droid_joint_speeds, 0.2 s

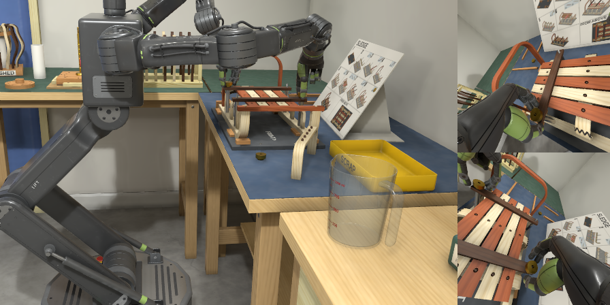R joints 98 33 -89 69 118 -69 -42, 573 -118 972, 0 -1 -100, 25 97 -1, 33, tips 15 23 124, 24 71 125, 6 71 125, -10 41 59, -22 41 54. L joints 130 9 -112 119 99 -91 145, 374 52 972, 0 1 -100, -69 -72 0, 33, tips 14 -23 125, 24 -71 125, 6 -71 125, -10 -41 60, -22 -40 54. Torso joints 341. Base. Camera 108 -1483 1264, 17 93 -33, 99 -17 4

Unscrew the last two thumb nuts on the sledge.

[0.39, 0.31, -0.57, 0.94, -0.93, 0.90, 2.31, 0.65, 0.000, 0.000, 0.000, 0.000, 0.000, 0.000, 0.005, 0.000, 0.000, 0.001, -0.002, 0.021, -0.001, -0.001, 0.010, 0.03, 0.48, 0.02, 0.59, -0.82, 0.57, -1.15, 0.64, 0.000, 0.000, 0.000, 0.000, 0.000, 0.000, 0.000, 0.000, 0.000, -0.005, -0.005, 0.013, 0.004, -0.001, 0.013, 0.004, 0.000, 0.000, 0.00]
